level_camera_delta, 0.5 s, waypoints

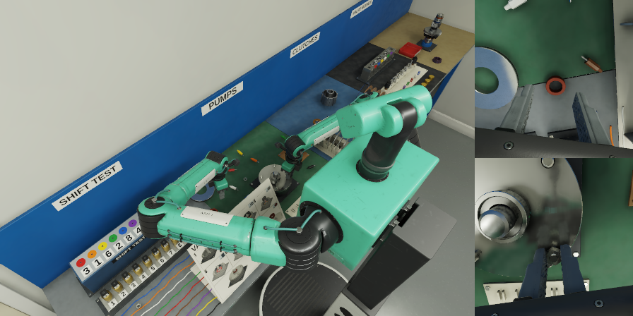R 224 1196 878, 0 100 0, 61 0 79, 16. L -101 1133 748, 0 100 0, 40 0 -92, 45. Base. Camera 1273, -2 77 64, 100 2 0

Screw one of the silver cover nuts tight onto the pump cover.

R501499500500628500484 L500500500 B500500500
